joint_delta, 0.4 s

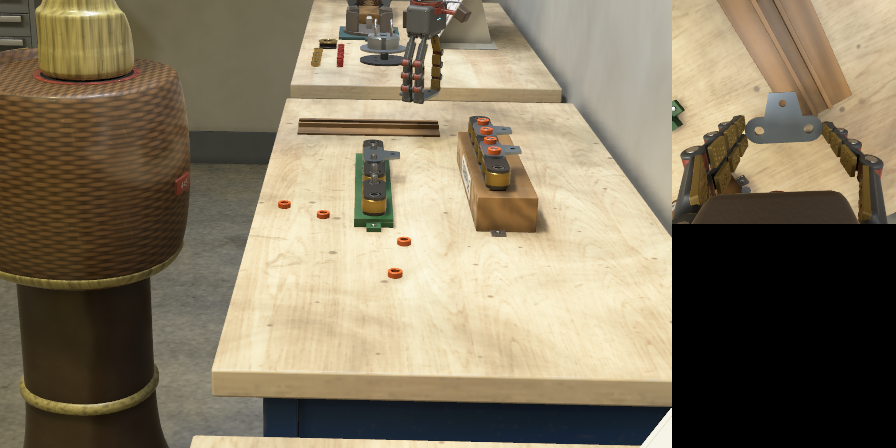R joints -44 42 23 66 1 48 -121, 543 507 100, 1 2 -100, 26 96 2, 98. Torso joints 328. Base. Camera 891 -1743 623, -22 92 -34, 97 23 1

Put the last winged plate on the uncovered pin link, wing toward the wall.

R552407542603498453742490 B500500500
